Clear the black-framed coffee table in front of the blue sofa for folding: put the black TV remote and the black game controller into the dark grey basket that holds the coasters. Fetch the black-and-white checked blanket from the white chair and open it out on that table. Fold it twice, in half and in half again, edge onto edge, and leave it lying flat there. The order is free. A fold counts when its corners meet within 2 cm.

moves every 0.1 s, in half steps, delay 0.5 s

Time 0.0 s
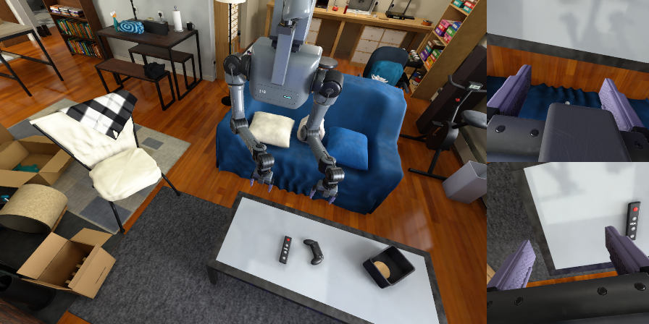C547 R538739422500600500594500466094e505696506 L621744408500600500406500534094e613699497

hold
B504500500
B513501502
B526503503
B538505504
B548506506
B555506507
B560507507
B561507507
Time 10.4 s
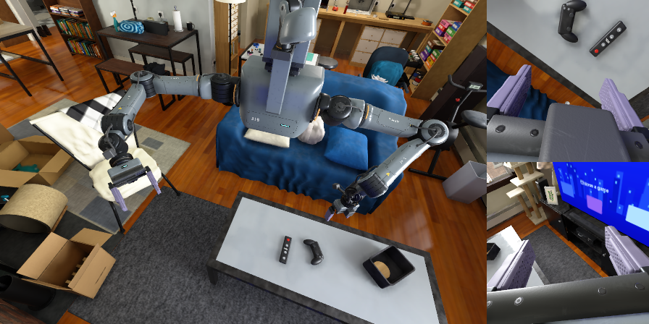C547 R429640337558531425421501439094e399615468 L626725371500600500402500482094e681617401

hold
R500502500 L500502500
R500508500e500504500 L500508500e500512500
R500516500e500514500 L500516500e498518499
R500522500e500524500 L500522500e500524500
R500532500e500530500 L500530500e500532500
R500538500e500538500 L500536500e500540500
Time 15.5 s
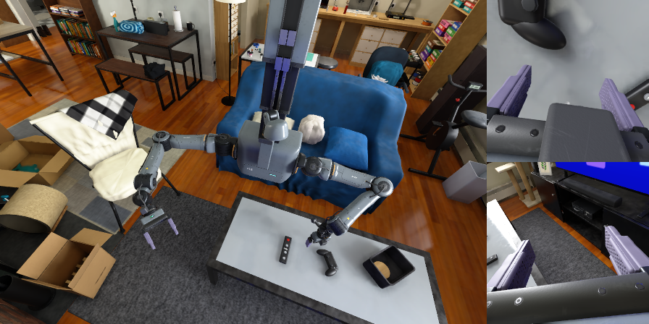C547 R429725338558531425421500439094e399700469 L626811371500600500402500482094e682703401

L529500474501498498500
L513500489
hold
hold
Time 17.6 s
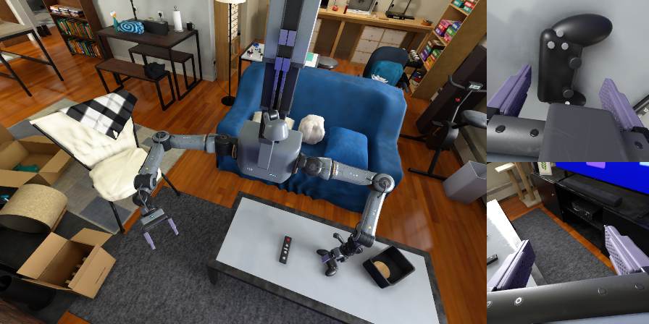C547 R429725338558531425421500439094e399700469 L644817350474596497405474486094e682701404

L503516499502500483500
L503510499500500491460
L501506503502500496460
L502502501501500498460
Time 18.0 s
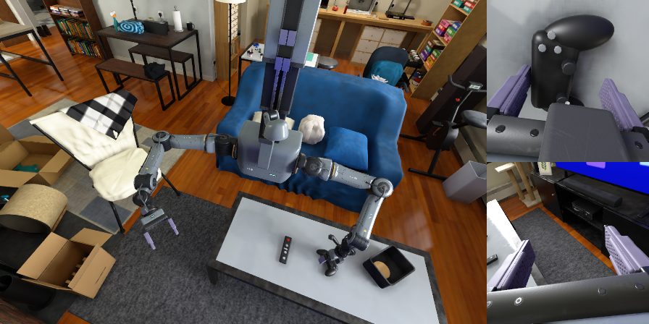C547 R429725338558531425421500439094e399700469 L642821349488599499402488485094e680706398

hold
hold
L500500500500500500460
L500500500500500500490
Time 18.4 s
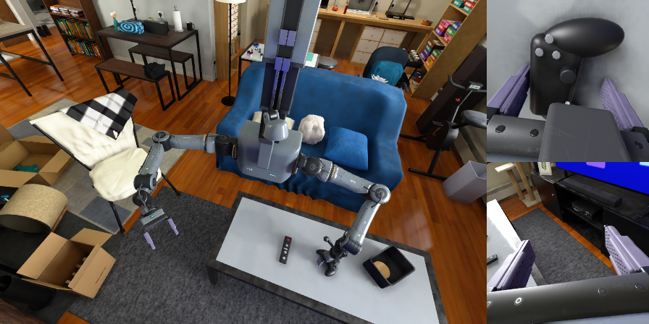C547 R429725338558531425421500439094e399700469 L643824349500600500401500485094e678710395

L500500500499500502490
L500500500500500500490
L500500500500500500500
hold
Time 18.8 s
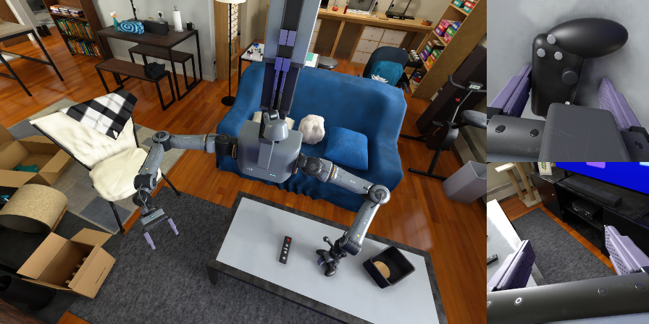C547 R429725338558531425421500439094e399700469 L643824349501600500401501485089e678710395

hold
hold
hold
L500494500
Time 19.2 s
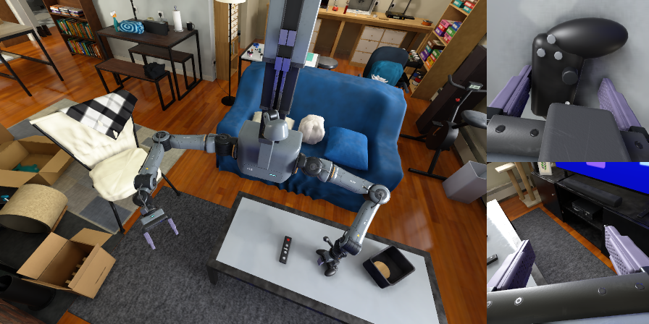C547 R429725338558531425421500439094e399700469 L643824349500600500401500485089e678710395

L500486500
L503474499
L507462499500504500500
L517454497500512500500
L528450494500518500500
L539452495500524500500
L547454495500528500500
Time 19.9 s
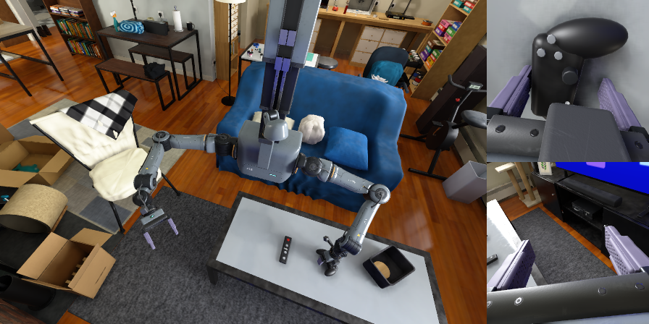C547 R429725338558531425421500439094e399700469 L643822349500600500401500485089e679708396

L553456493500532500500
L556456493500534500500
L554456492500534500500
L555458494501534498500
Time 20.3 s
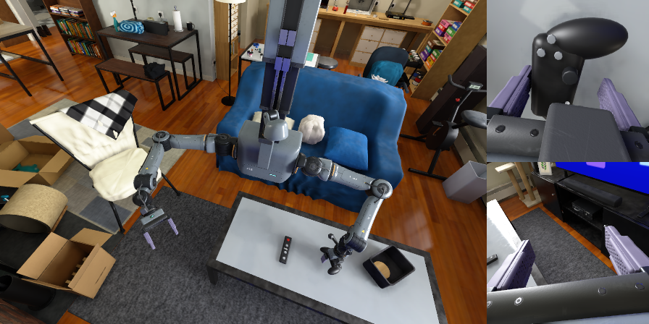C547 R429725338558531425421500439094e399700469 L649811349500600500400500499089e681702401

L557460493501534498500
L563464492500534500500e505492521
L570472491500534500500
L579480491500534500500
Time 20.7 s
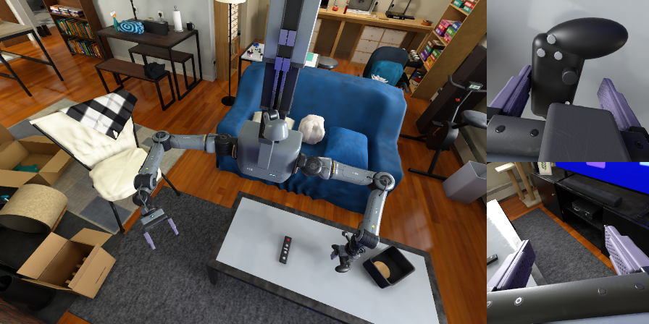C547 R429725338558531425421500439094e399700469 L659802347500600500402500521089e683696407

L590488490500534500500
L596494488498534499500
L599498488499534497500
L599500488501534498500
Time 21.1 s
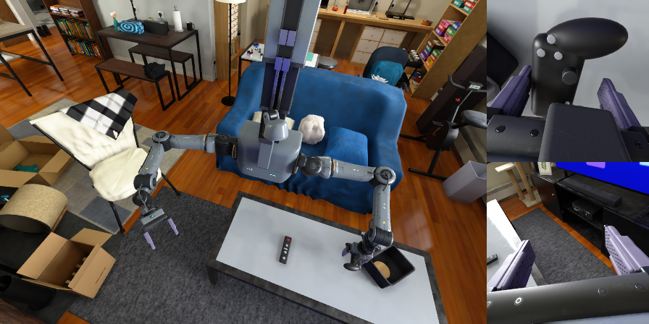C547 R429725338558531425421500439094e399700469 L672794346500600500411500546089e684694411

L600500489500536500500
L599498488498534499500
L589498489499530497500
L573498490499524497500
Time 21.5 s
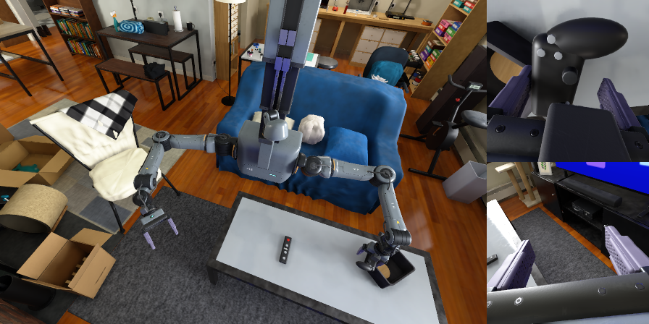C547 R429725338558531425421500439094e399700469 L695792343500600500429500570089e684694409

L551498492501518498500
L531500496501512498500
L513500497
hold
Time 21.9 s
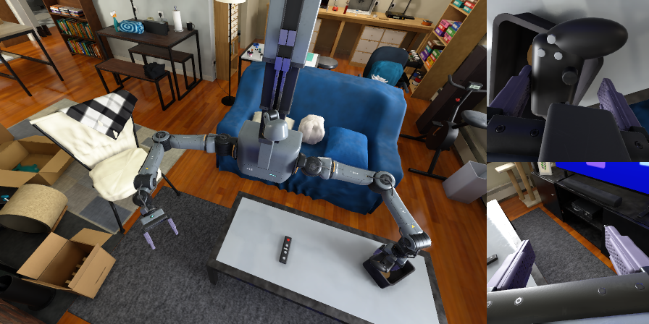C547 R429725338558531425421500439094e399700469 L715792341500600500446500584089e681701401

L501498498500500500500
hold
L500498500
hold
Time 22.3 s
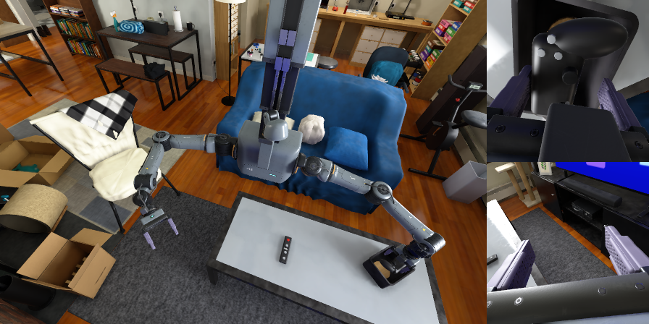C547 R429725338558531425421500439094e399700469 L724792340500600500457500590089e678707393

hold
L501506498
L502516496
L502532496
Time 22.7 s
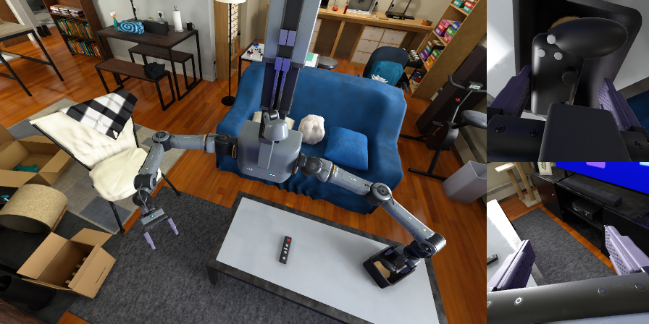C547 R429725338558531425421500439094e399700469 L724792340500600500457500590089e678707393

L500548496
L500556496
L501560498
L501556498
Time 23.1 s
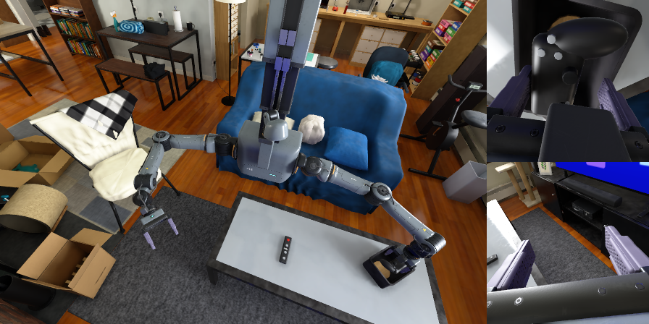C547 R429725338558531425421500439094e399700469 L724794340501600500457500590089e677708392

L502548501
L503536499
L504526497
L502516496
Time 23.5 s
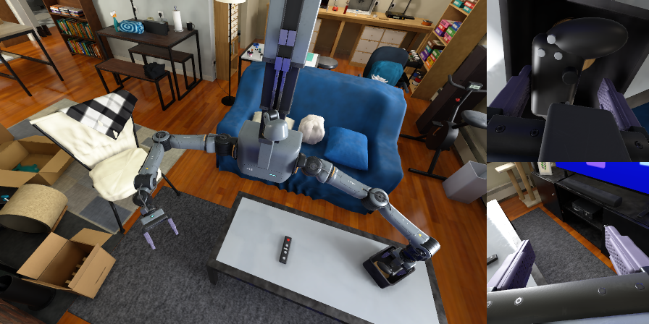C547 R429725338558531425421500439094e399700469 L724805339500600500457500590089e673715386

L503510499500500500510
hold
L500500500
hold
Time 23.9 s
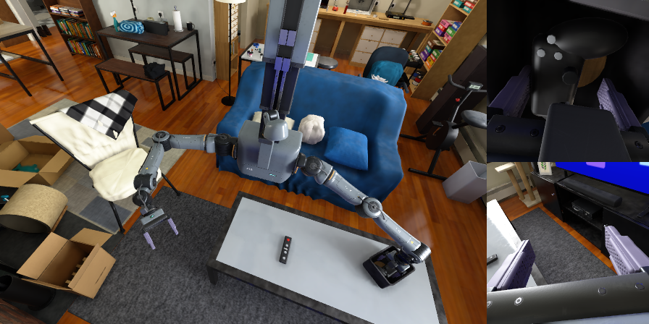C547 R429725338558531425421500439094e399700469 L725816339501600500457500590089e667722380

hold
hold
hold
hold
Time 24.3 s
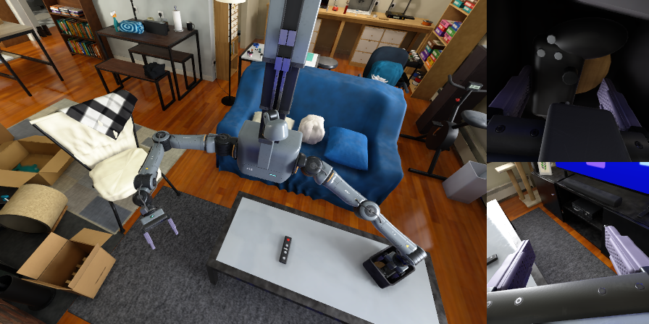C547 R429725338558531425421500439094e399700469 L725817339500600500457500590089e666723380

hold
hold
L500500500
hold
hold
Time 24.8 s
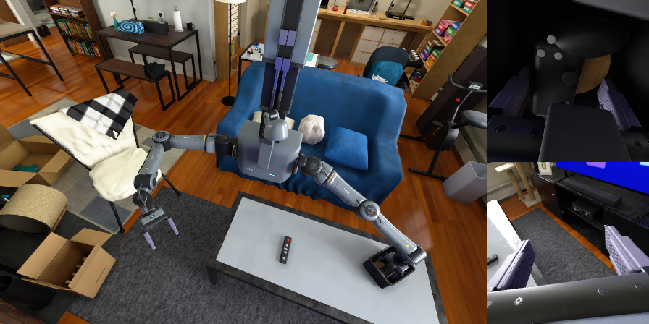C547 R429725338558531425421500439094e399700469 L725817339501600500457500590094e666723380

L500494500
L500486500
L502472501
L499456502
L499434502
L496418503
L485426503500496500500
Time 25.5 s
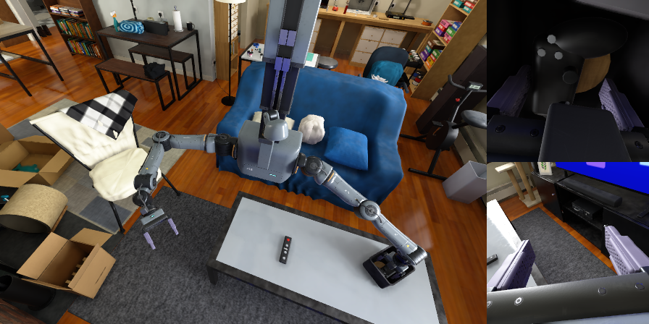C547 R429725338558531425421500439094e399700469 L725816339501600500457500590094e667722380

L468440506499494502500
L447460511501492503500
L431476516502490501500
L416490520500488500500
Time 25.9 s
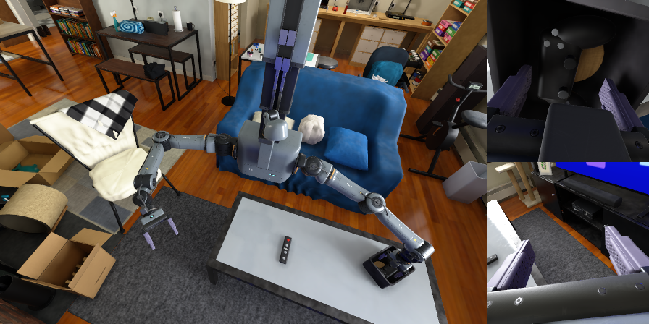C547 R429725338558531425421500438094e399700469 L725804339501600500457501590094e676711390

L402498524499486502500
L394502527501484503500
L395504525501484503500
L396506523499484502495
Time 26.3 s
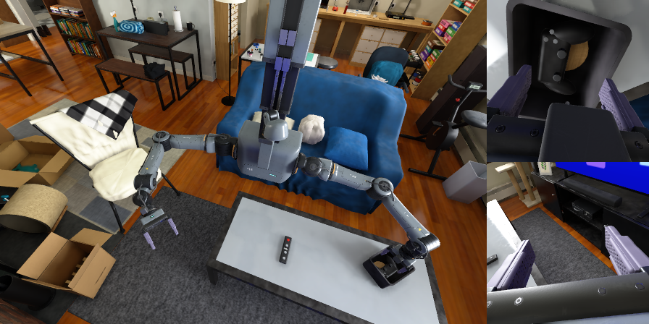C547 R429725338558531425421500439094e399700469 L714792341501600500451500587094e682698403

L396510523499484502500
L396514523499486502492
L398518524502486501500
L400522525502484501500
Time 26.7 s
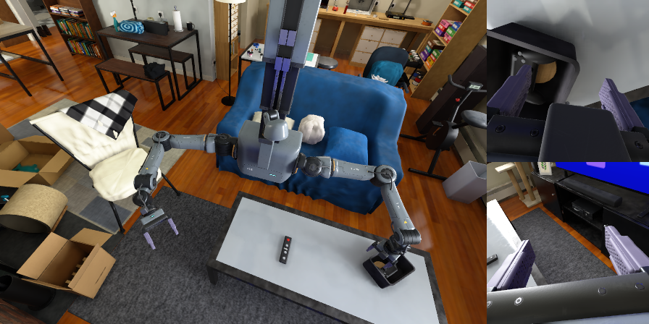C547 R429725338558531425421500439094e399700469 L695791346501600500442500582094e684690412

L400522523499484502500
L400522525499484502495
L400522525502484501500
L399522522502484501497
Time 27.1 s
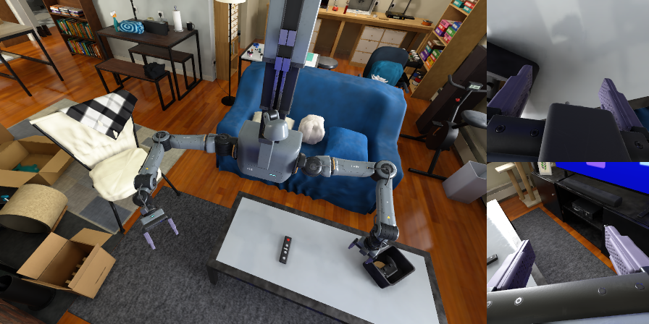C547 R429725338558531425421500439094e399700469 L669795352501600500432501573086e684689414

L400522523500484500500
L400522525500484500500
L400522523500484500500
L400522523499484502495
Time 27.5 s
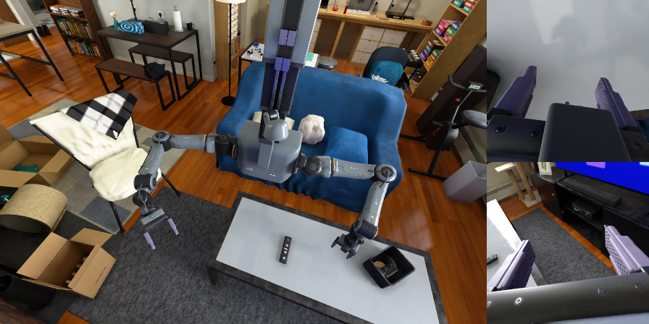C547 R429725338558531425421500439094e399700469 L649799357501600500424501565081e684694409

L398522524501484503500
L400522525502484501497
L400522523500484500500e438568428
L406520521500486500500e433548425
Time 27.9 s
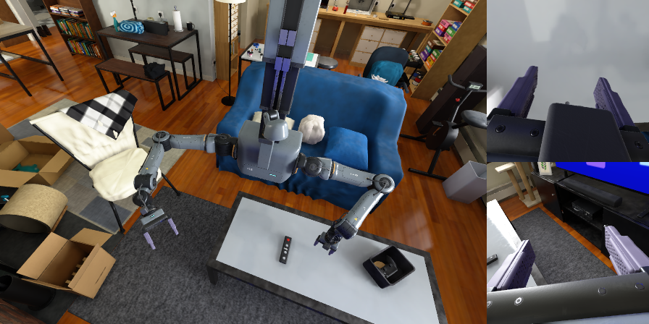C547 R429725338558531425421500439094e399700469 L627804363501600500417501556078e680705398

L418516519500488500500e435530430
L438514515500490500500e442520446
L459508510500494500500e460510464
L477504506500496500500
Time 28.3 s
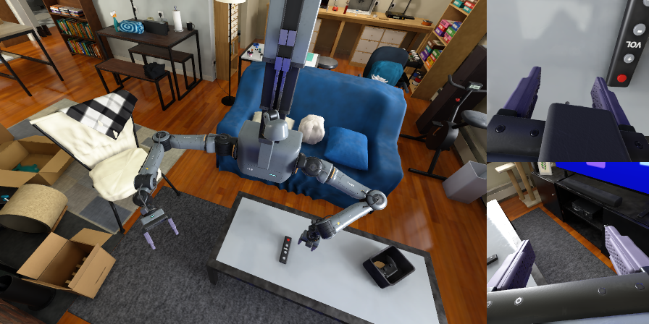C547 R429725338558531425421500439094e399700469 L602810369500600500410500543070e669721383

hold
hold
hold
hold
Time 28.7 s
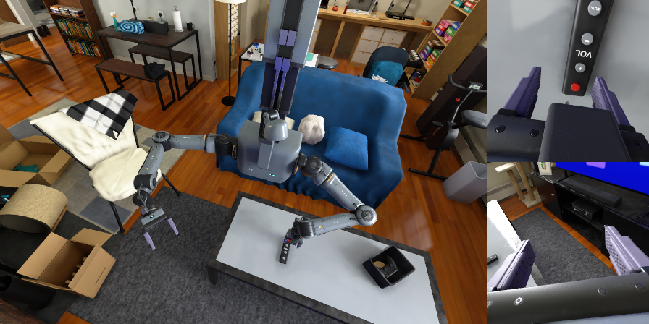C547 R429725338558531425421500439094e399700469 L588812372500600500407500537070e657726371

L495504493
L489508486e489496487
L488514480500498500500e482492482
L487520477e482492482
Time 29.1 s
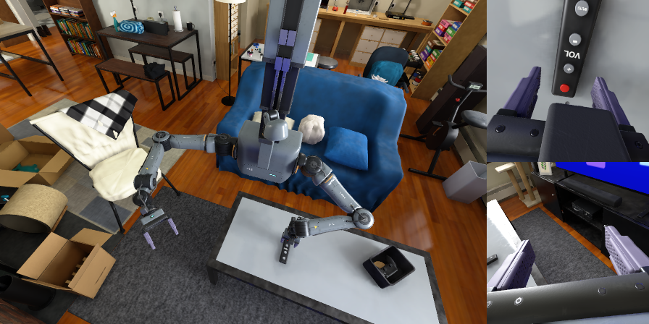C547 R429725338558531425421500439094e399700469 L586813372500600500407500536070e656726370

L491528486e485494486
L496534495
L501534498
L502532501
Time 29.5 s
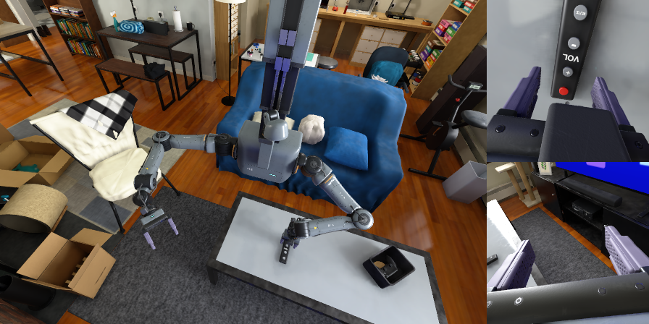C547 R429725338558531425421500439094e399700469 L585814370500600500407500536070e654726368

L500524500
L500516500
hold
hold
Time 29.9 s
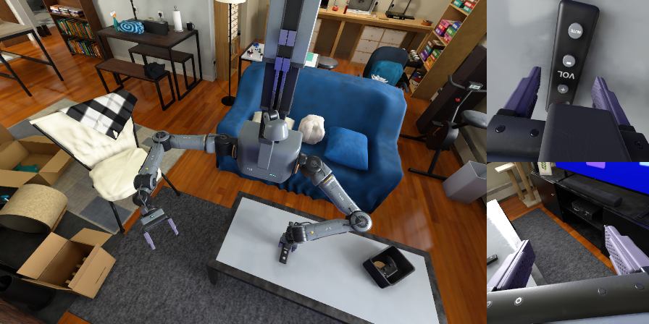C547 R429725338558531425421500439094e399700469 L583821367500600500406500535070e651726366

hold
L500506500
L500510500
L500512500
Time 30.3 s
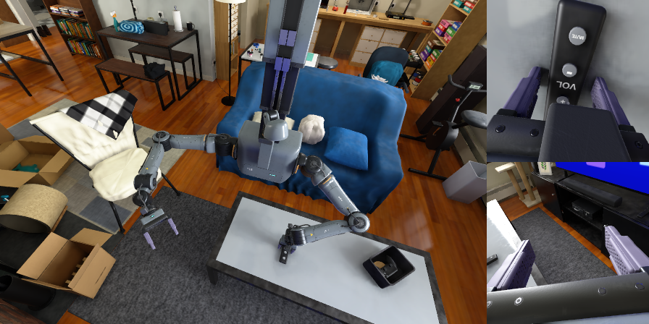C547 R429725338558531425421500439094e399700469 L583825367500600500406500535070e651728367

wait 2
L493506496
L488500492500500500460
L488498492500500500460
L494498495500500500460
hold
L502500501
hold
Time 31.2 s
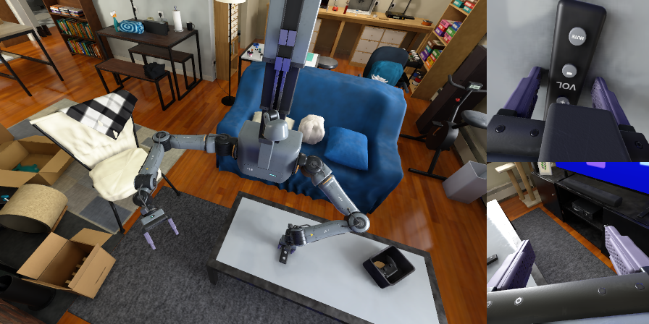C547 R429725338558531425421500439094e399700469 L582825367500600500406500535070e650728366

hold
L500500500500500500460
L500500500500500500460
L500500500500500500490
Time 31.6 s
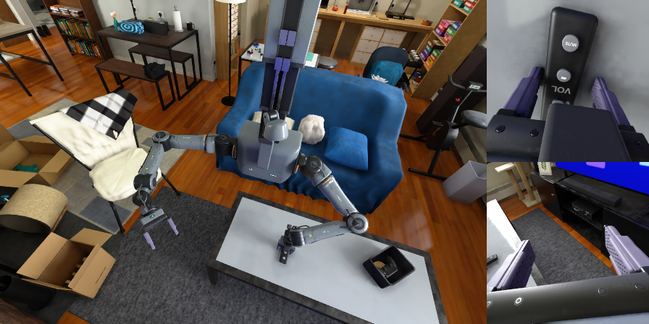C547 R429725338558531425421500439094e399700469 L582825366500600500406500535070e649728366

L500500500500500500490
L500500500500500500490
hold
hold
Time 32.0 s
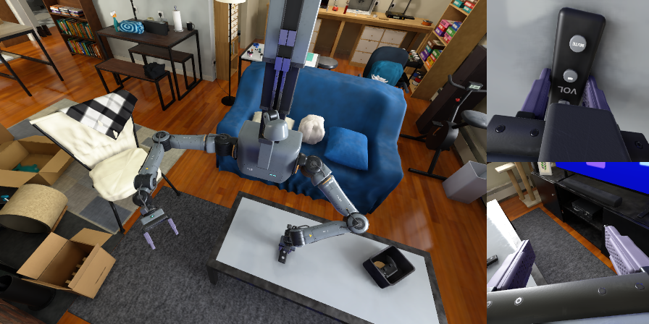C547 R429725338558531425421500439094e399700469 L581825366500600500406500535045e649728366

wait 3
L500494500
L500484500
L505472498
L515462497500502500500
L537456494500508500500
L556454491500512500500
L577458486500514500500
L592462482501518498500
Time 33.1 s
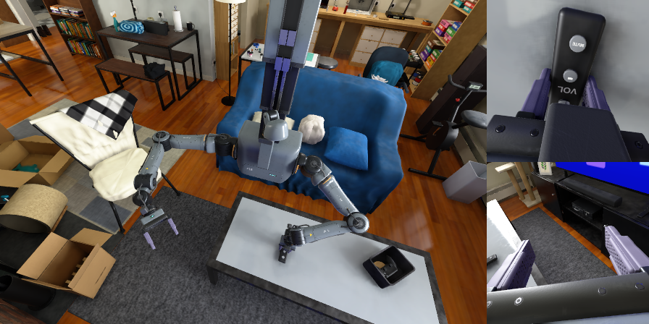C547 R429725338558531425421500439094e399700469 L582820366500600500407500535045e650727366

L599464483501520498500
L597466482500520500500
L599466483500520500500
L599464481500520500500
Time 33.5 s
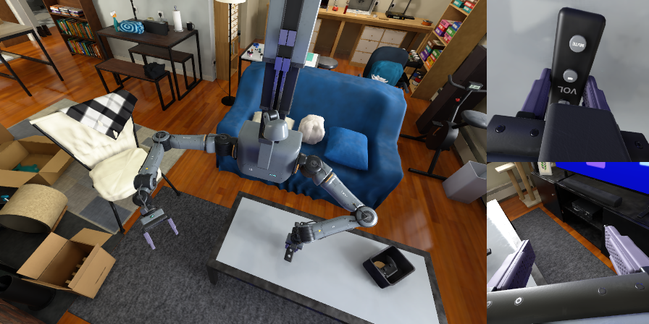C547 R429725338558531425421500438094e399700469 L594812364500600500410500543045e662719373

L599464481500520500500
L598466480498520499500
L599470481498520499500
L599472481501518498500
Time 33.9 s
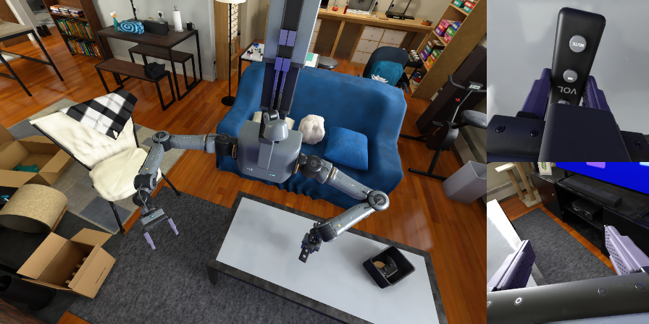C547 R429725338558531425421500439094e399700469 L616804360500600501417500556045e676708390

L601478482501516498500e512488547
L602486481500516500500e510492541
L602492481500514500500e506494528
L603496479498512499500
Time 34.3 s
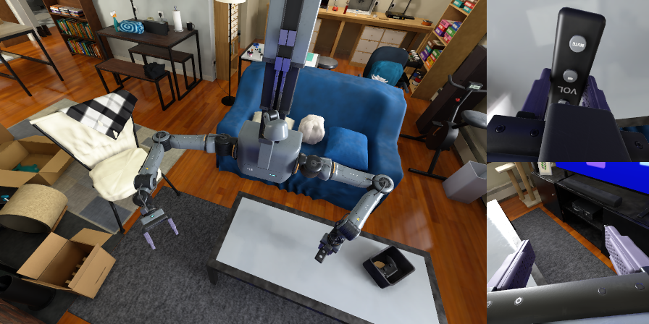C547 R429725338558531425421500439094e399700469 L641796356500600500428500570045e683700406

L605500480498512499500
L606500482501512498500
L604498481501512498500
L602500481498512499500
